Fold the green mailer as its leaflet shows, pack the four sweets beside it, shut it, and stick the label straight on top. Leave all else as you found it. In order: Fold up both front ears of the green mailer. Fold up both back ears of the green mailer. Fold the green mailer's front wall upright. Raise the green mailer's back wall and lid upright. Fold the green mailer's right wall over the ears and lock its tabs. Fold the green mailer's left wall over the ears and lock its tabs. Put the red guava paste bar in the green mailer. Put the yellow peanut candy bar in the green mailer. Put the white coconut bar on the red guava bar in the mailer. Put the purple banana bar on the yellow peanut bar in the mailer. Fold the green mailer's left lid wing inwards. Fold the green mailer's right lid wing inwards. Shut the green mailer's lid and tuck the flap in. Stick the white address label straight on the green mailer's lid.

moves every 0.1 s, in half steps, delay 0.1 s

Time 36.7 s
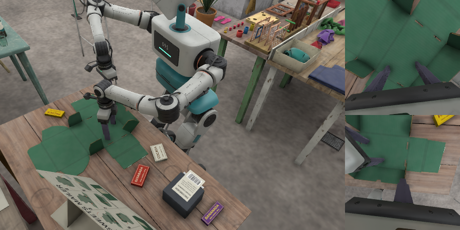C546 R429709484504600496437505577000e409627557 L437729443499600500509500600090e504654409

R453514463
R459518467
R467522473 L504520498500502498500
R474522481 L504514498502502500500
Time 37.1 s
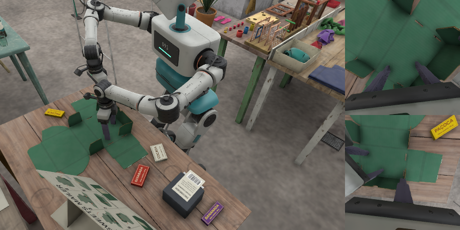C546 R421711477504600496437506577000e409630552 L437729443499600500509500600090e504654409

R486518490 L504478500508502504500
L504434500514502510500
L506400504516502514500
L516398514514502512500
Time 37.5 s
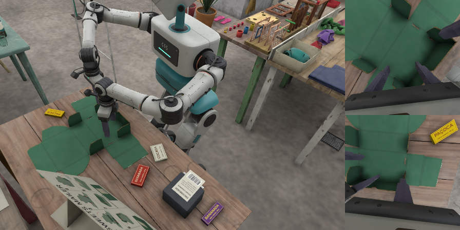C546 R419712475503600496437505577000e409631551 L438717443493599508510493599090e510650404

L531426537510500506500
L546456557
L554482563
L553502553
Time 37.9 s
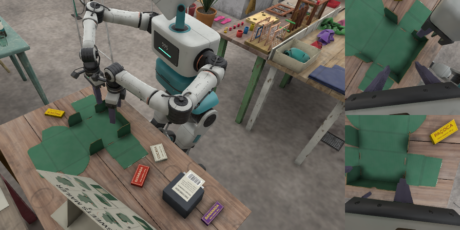C546 R419712475503600496437506577000e409630551 L447706454489599512510489599090e514646401

L533538531
L510568508
L490576490
L478570481
